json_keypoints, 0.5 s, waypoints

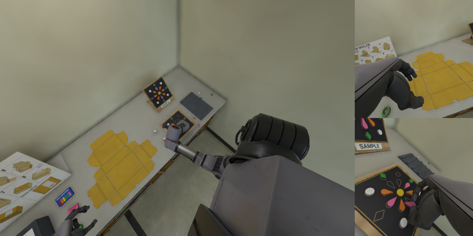R 321 -333 821, 1 0 -100, -10 -100 0, 4, tips 15 31 109, 22 55 110, 5 44 63, -12 42 56, -28 40 51. L 440 282 1013, -7 -34 -94, -98 18 1, 50, tips 15 -14 124, 23 -79 125, 5 -79 125, -11 -41 66, -27 -38 59. Base. Head -60 65. Camera 190 -53 1660, 21 -37 -90, -87 -50 0
{"right": {"points": [320.1, -333.0, 941.4, 322.5, -321.3, 821.4, 320.1, -345.4, 821.5], "thumb": [14.9, 30.5, 108.7], "index": [21.6, 55.0, 110.1], "middle": [5.0, 44.5, 63.2], "ring": [-11.7, 42.2, 56.4], "little": [-27.6, 39.6, 50.9]}, "left": {"points": [447.6, 322.2, 1125.4, 405.1, 288.1, 1012.9, 474.3, 275.5, 1012.5], "thumb": [15.1, -13.9, 124.0], "index": [23.4, -79.0, 125.2], "middle": [5.0, -79.4, 124.9], "ring": [-11.4, -40.5, 65.6], "little": [-27.1, -37.7, 59.3]}, "base": [0.0, 0.0, 0.000], "head": [-1.050, 1.130]}

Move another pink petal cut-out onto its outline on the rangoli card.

{"right": {"points": [313.4, -349.6, 929.8, 318.3, -341.8, 809.7, 308.4, -359.2, 809.8], "thumb": [17.2, 39.0, 105.6], "index": [21.1, 47.8, 106.1], "middle": [5.0, 44.5, 63.1], "ring": [-11.7, 43.2, 55.4], "little": [-27.6, 40.6, 50.9]}, "left": {"points": [447.8, 321.7, 1125.3, 405.2, 287.6, 1012.7, 474.4, 275.0, 1012.3], "thumb": [15.2, -14.2, 124.1], "index": [23.4, -78.5, 125.3], "middle": [5.0, -80.0, 124.9], "ring": [-11.5, -40.5, 65.1], "little": [-27.2, -37.6, 59.3]}, "head": [-1.041, 1.130]}
